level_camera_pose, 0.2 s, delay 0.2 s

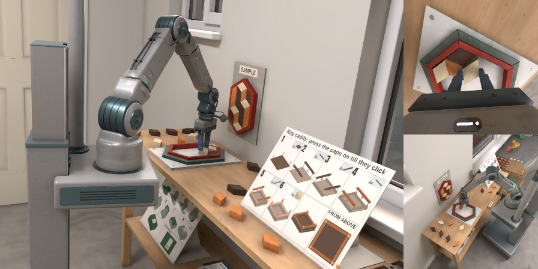R 53 525 1684, 0 100 1, -53 0 -85, 38. Base. Camera 585, 2 27 96, 100 -9 0
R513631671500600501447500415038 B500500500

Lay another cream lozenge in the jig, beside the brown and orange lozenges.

R514634671500600501446500416036
